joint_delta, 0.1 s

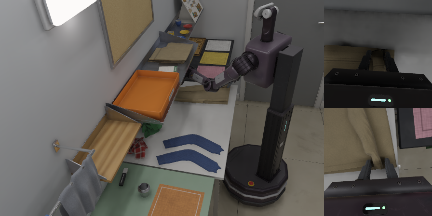R joints 11 51 -42 121 -53 -48 84, 394 -132 28, 36 23 -90, 48 -88 -3, 33. L joints 42 4 -33 49 10 -67 45, 719 187 31, 44 30 -85, 48 -87 -6, 33. Torso joints 765. Base. Camera -730 1584 1324, 61 -53 -59, -70 -71 -8

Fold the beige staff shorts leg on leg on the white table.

R503511510493490516501500 L516482498470502511505500 B500500500
